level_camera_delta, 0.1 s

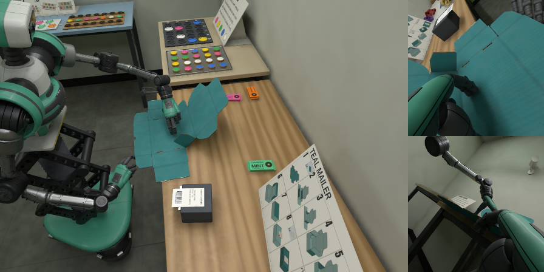R -360 960 781, 33 56 76, 23 -83 52, 75, tips 15 1 124, 24 92 126, 6 91 125, -10 40 66, -21 39 59. L -186 889 981, 7 100 2, -29 1 96, 85, tips 15 3 124, 24 -96 125, 6 -97 125, -9 -41 66, -22 -39 60. Base. Camera 1706, -2 70 71, 100 3 0

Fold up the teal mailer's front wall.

R511478519496503502501t500501500i500501499m500500500l500500500 L499512501504500502501t500500500i500497500m500500500r500500500l500500500 B500500500
